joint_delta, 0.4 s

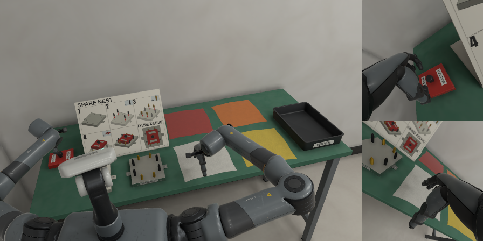R joints 60 106 -56 119 -90 51 -153, 501 -265 922, 0 0 -100, 99 17 0, 96, tips 17 -13 122, 29 106 123, 6 107 125, -18 107 121. L joints 50 74 -42 92 56 -72 53, 675 423 909, 0 0 -100, -92 -39 0, 29, tips 17 -16 108, 27 -78 109, 6 -43 74, -13 -40 67. Torso joints 519. Base. Camera -386 -205 1778, 82 1 -58, -2 -100 -6

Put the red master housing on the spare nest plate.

L498470484461470512519499t500499500i500500500m500500500r500500499 B500500500
